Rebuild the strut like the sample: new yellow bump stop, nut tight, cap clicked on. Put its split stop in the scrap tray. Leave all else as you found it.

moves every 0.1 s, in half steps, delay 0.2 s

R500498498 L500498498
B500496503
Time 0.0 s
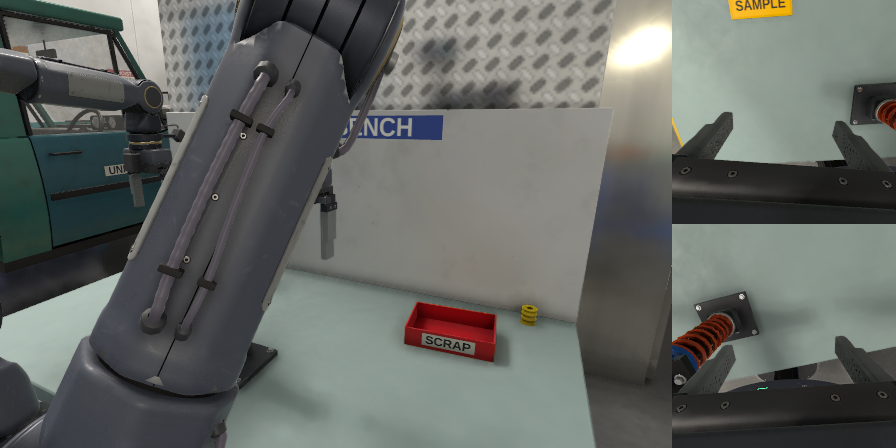C516 R486556397500600500582500443110e500489320 L402554462500600500582500443110e371488390

B500486511
B501471522
B501457532
R506500494 B502448539
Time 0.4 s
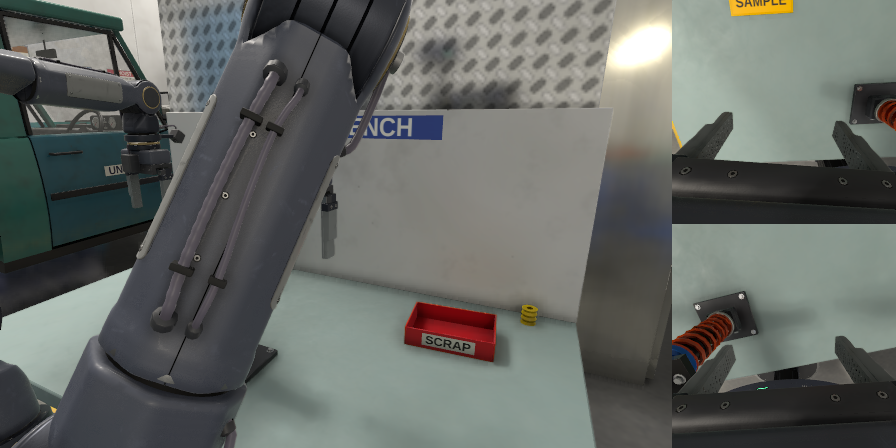C516 R488556397500600500584500445110e504489320 L402555458500600500584500445110e373488385

B502441544
B503438547
B503439547
B502445542
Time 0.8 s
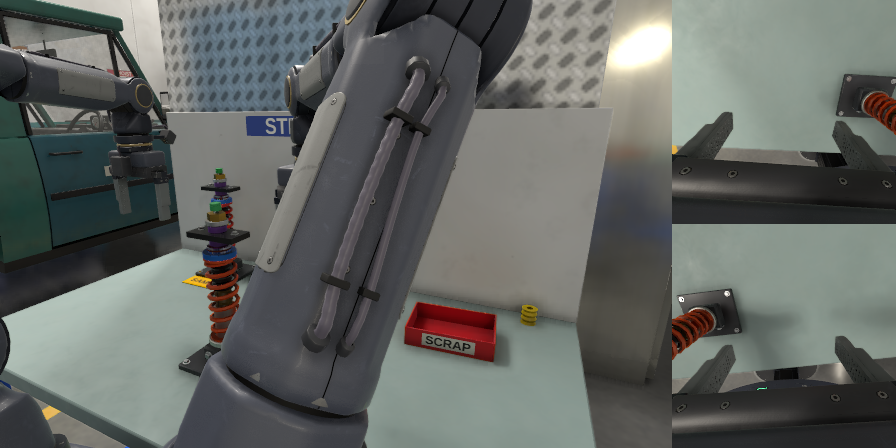C516 R498556392500600500590500456110e523489318 L404554442500600500590500456110e385488367

B501451537
B501462529
B501476518
hold
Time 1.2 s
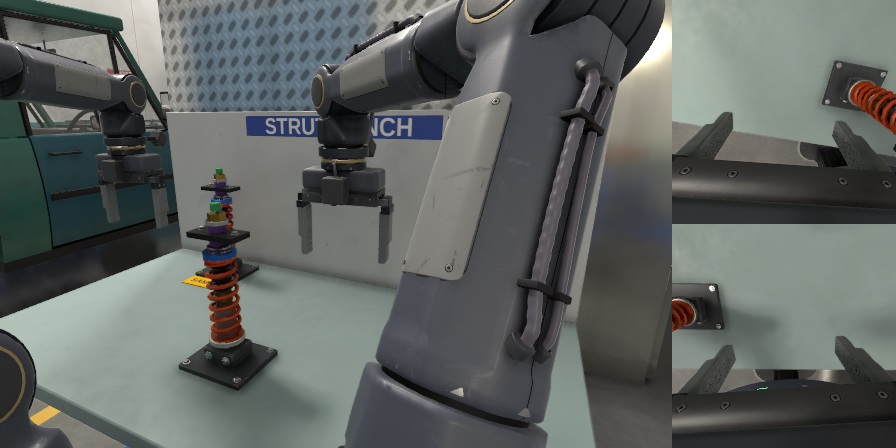C516 R507556389500600500594500466110e539489319 L408554429500600500594500467110e397488352

hold
hold
hold
hold
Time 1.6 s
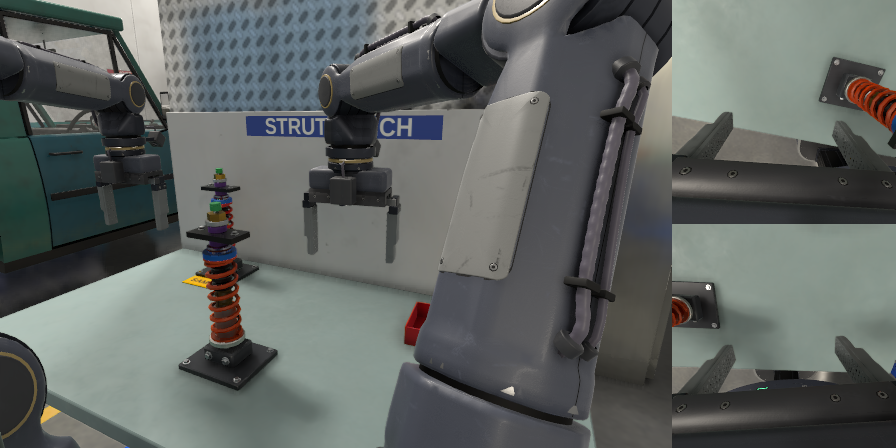C516 R507556390500600500595500468110e541489319 L408554428500600500595500468110e398488351

L508490496500504500460
L514478494500510500460
L526462490500518500460
L538450486500526500500
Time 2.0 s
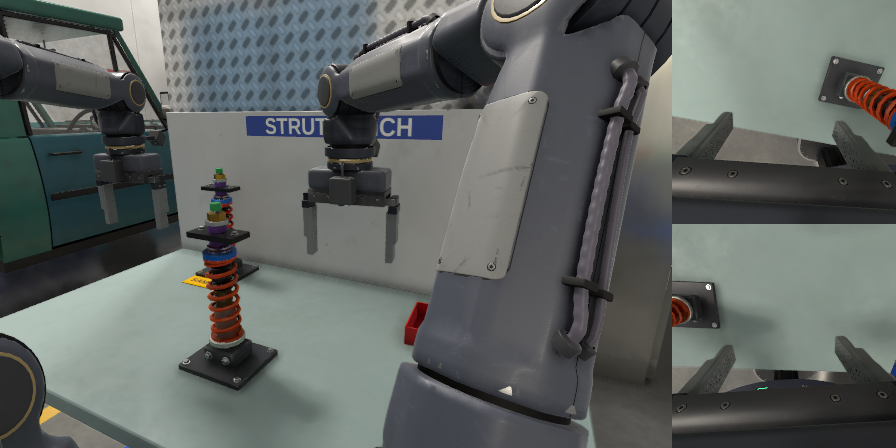C516 R507556390500600500595500468110e541489319 L410553428500600500594500465110e398488350

L550444483500532500500
L556444481500534500460
L558450481502534500460
L562458479500534500468
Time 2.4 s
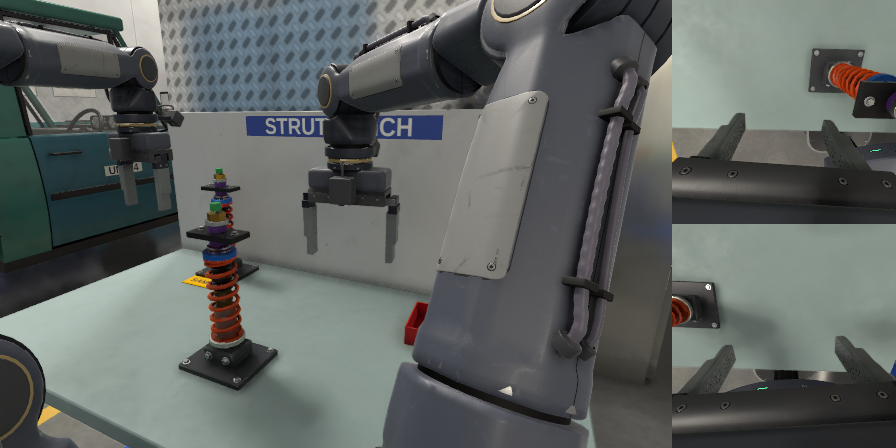C516 R507556390500600500595500468110e541489319 L419542425500600500583500445070e400486349

L566464479500534500500
L570472477500534500500
L572478477500536500500
L572482477500534500500
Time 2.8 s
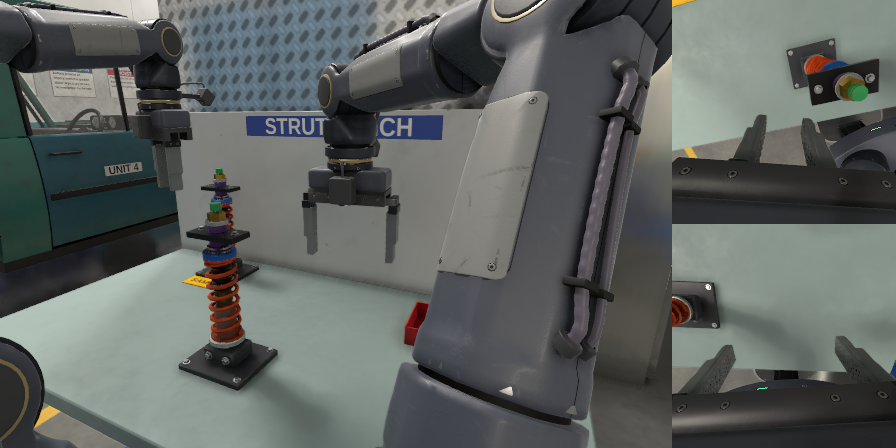C516 R507556390500600500595500468110e541489319 L433534421500600500567500426038e402486349

L574488475500532500500
L568494477500530500500
L550498483500522500500
L532500488500514498500
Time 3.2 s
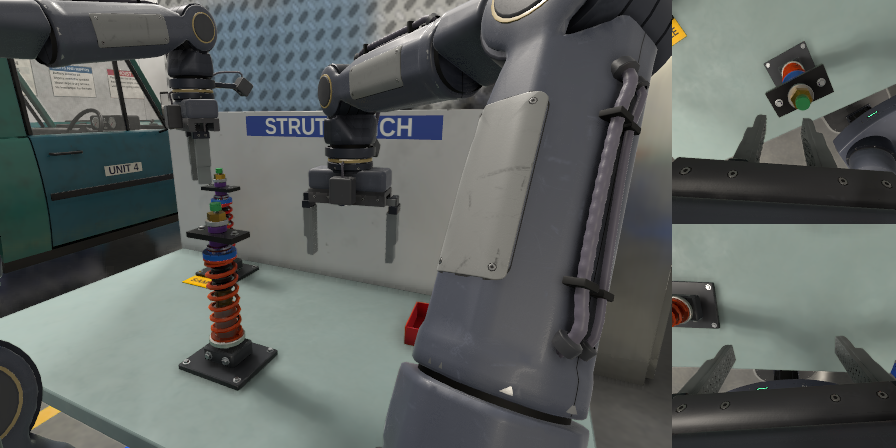C516 R507556390500600500595500468110e541489319 L448531416499600500547500412038e406486351

L514500492
L504498496
L500498498500500500500
hold
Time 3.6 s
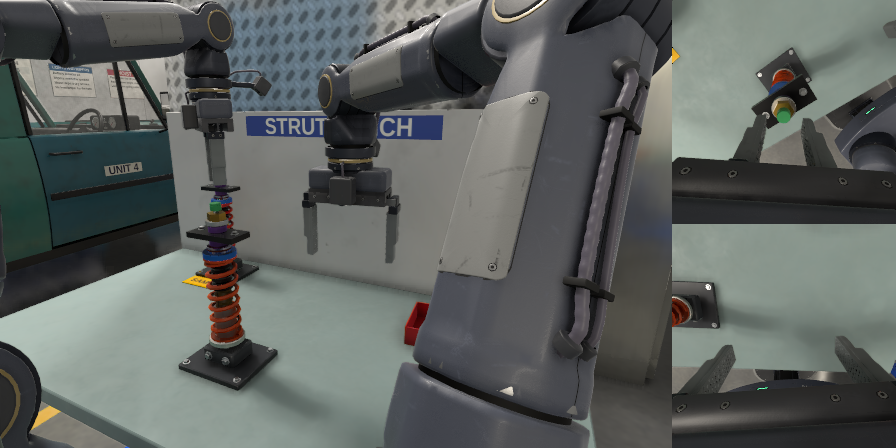C516 R507556390500600500595500468110e541489319 L452532414500600500542500409038e407486352

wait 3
L500498496
hold
hold
L500498498
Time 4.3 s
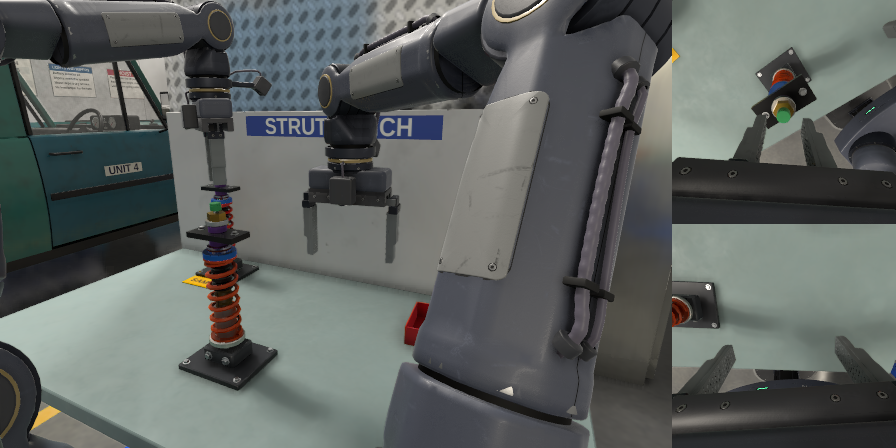C516 R507556390500600500595500468110e541489319 L452531414500600500542500409038e407486352

hold
L498502498
L496510496
L494522494
L492532494
L494534496
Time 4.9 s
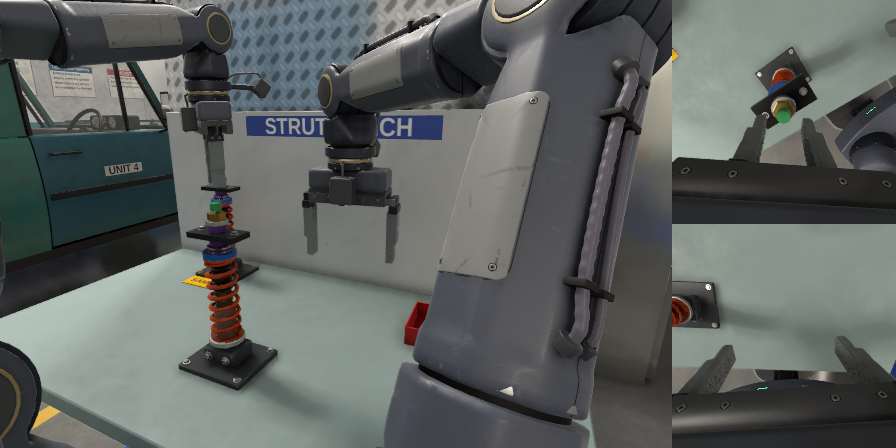C516 R507556390500600500595500468110e541489319 L452534414500600500542500409038e406486351

L496530496
L498526496
L500522498
L500514498
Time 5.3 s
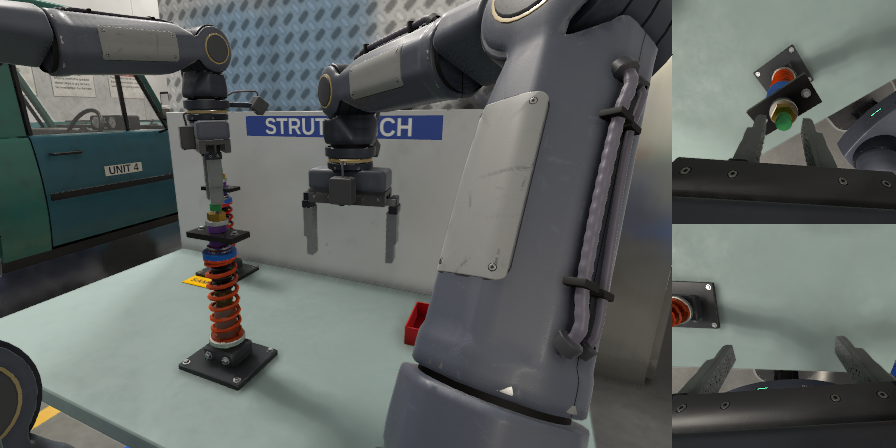C516 R507556390500600500595500468110e541489319 L451541414500600500542500409038e405486350

hold
hold
hold
L500498498500500500462
hold
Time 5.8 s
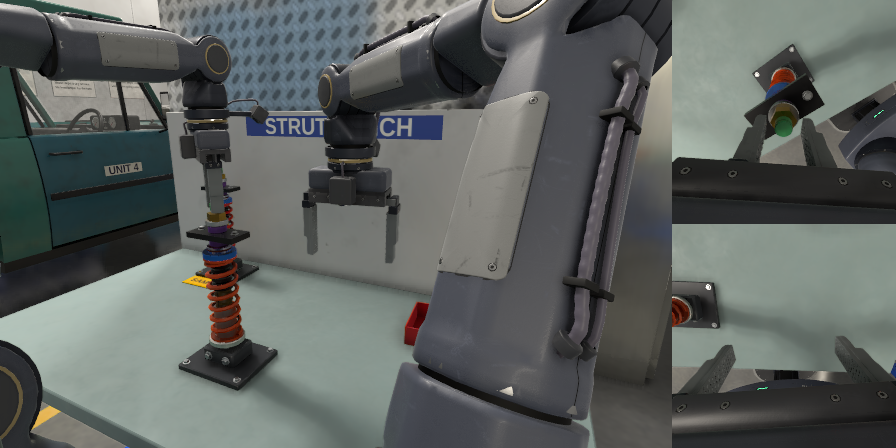C516 R507556390500600500595500468110e541489319 L451543414500600500542500409038e405486350

hold
hold
hold
hold
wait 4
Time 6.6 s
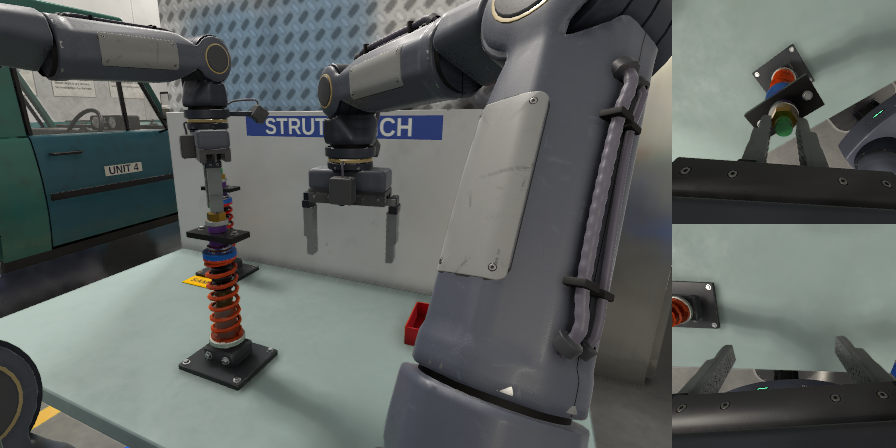C516 R507556390500600500595500468110e541489319 L451543414500600500542500409018e405486350

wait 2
L502490498
L502480498
L500466498
L498464500
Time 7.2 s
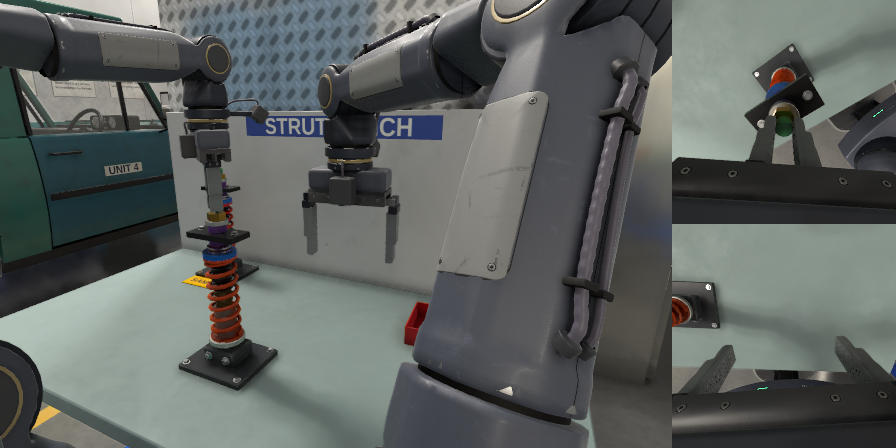C516 R507556390500600500595500468110e541489319 L451542414500600500542500409018e405486350

L490476510500502500500
L478486524500506500500
L458494546500510500500
L443504561500514500500
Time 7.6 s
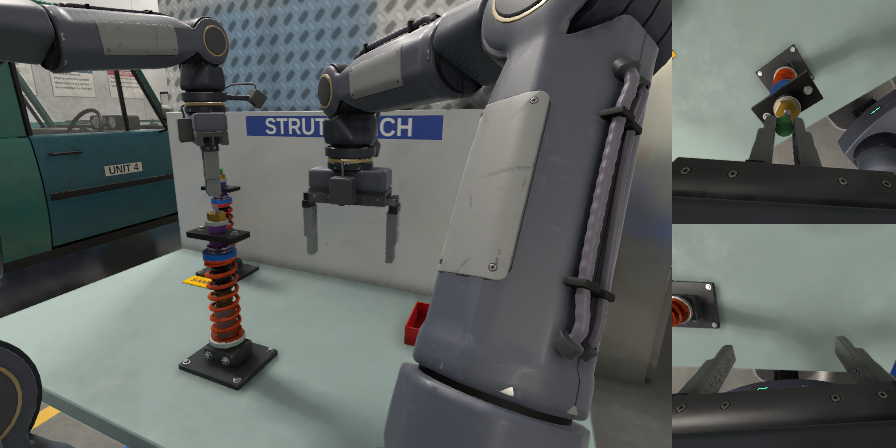C516 R507556390500600500595500468110e541489319 L449536416500600500540500408018e406486351

L433514571500518502500
L429522575502520502500
L431534575502522500500
L437548569502524500500
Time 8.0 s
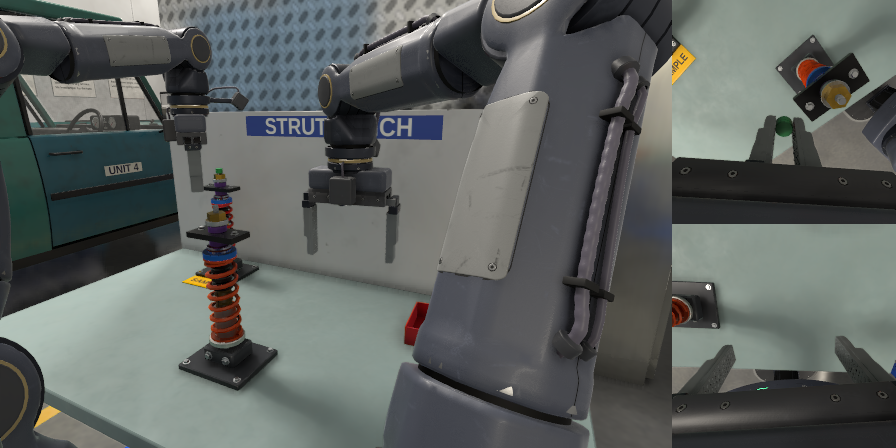C516 R507556390500600500595500468110e541489319 L435539431500600499528500404018e406490360

L447566557502524500500
L455580548502524500500
L468592534500522500500
L480602522500522500500
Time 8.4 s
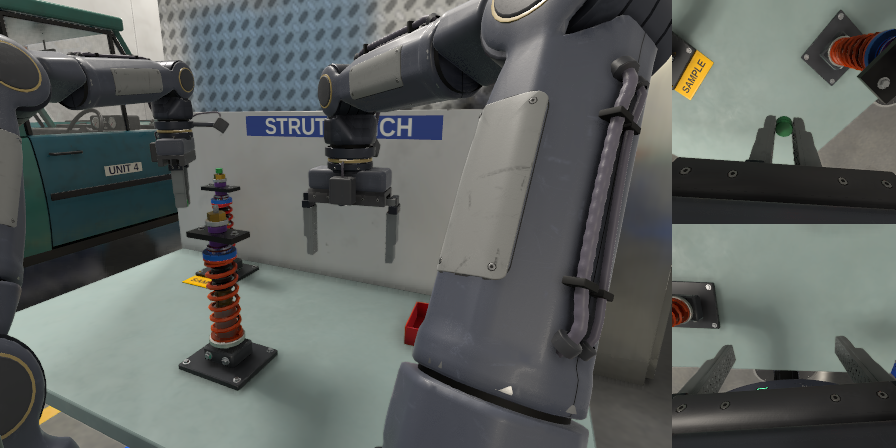C516 R507556390500600500595500468110e541489319 L424552445500600500511500401018e404497369

L490608510502522500500
L496608502502520500500
L500604498500518500500
L502606498500518500500
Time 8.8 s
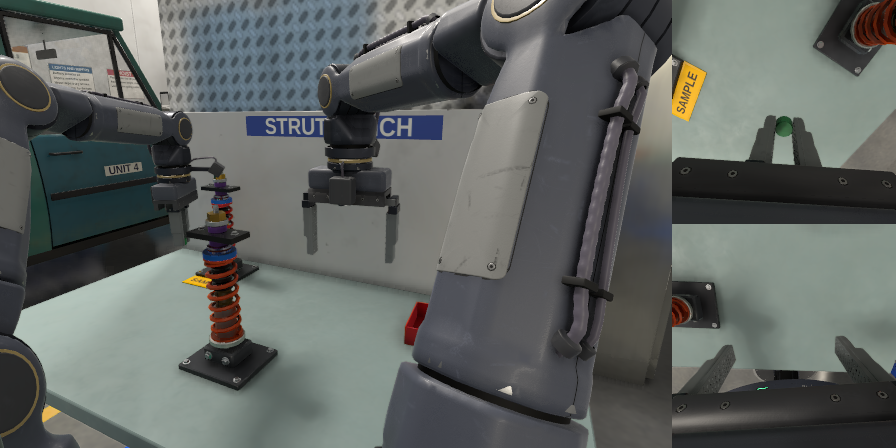C516 R507556390500600500595500468110e541489319 L421575448500600500495500400018e401502373

L500608498502518500500
L500606498502518502500
L500598498500516500500
L500588498500514500500
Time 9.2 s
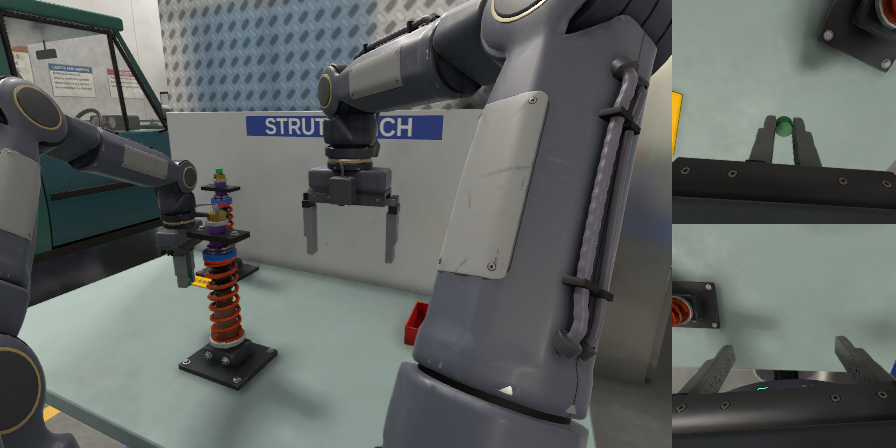C516 R507556390500600500595500468110e541489319 L421598448500600500482500402018e400508379

L500566498502510500500
L502546498502506500500
L500530498
L500522498500502500514
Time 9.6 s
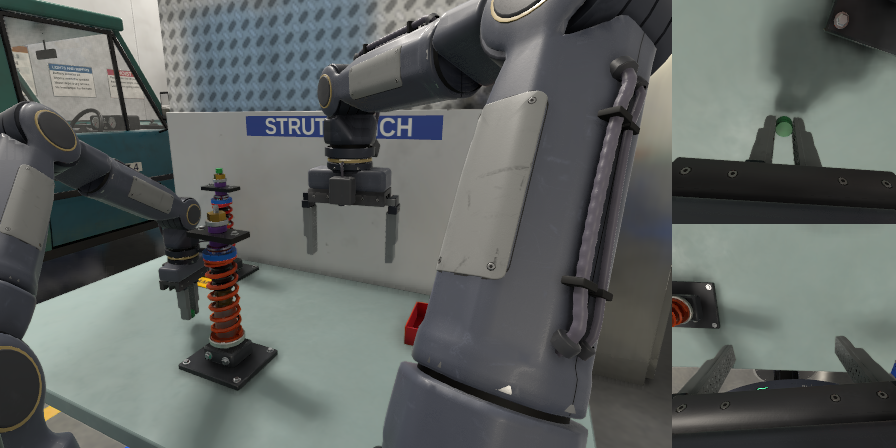C516 R507556390500600500595500468110e541489319 L421614448500600500474500403018e400514384

hold
hold
hold
hold
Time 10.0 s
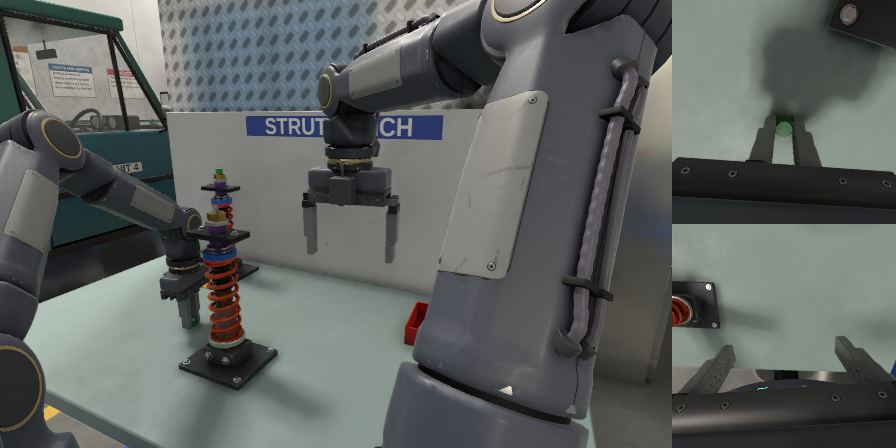C516 R507556390500600500595500468110e541489319 L421617448500600500473500404018e400516385

L500498498
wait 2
L502484498
L502466498500500500512
L502438498500504500500
